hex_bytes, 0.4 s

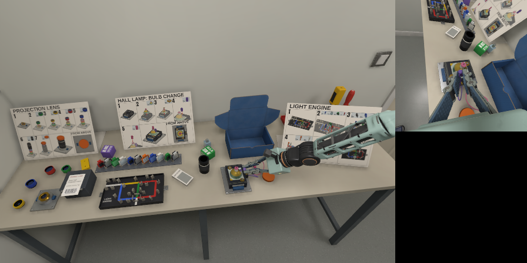R 186 778 582, -62 71 33, -2 -44 90, 11. Base. Camera 896, -4 68 73, 100 5 0

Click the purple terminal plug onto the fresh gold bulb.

8968BA81D85C89AB8AFF2800800800
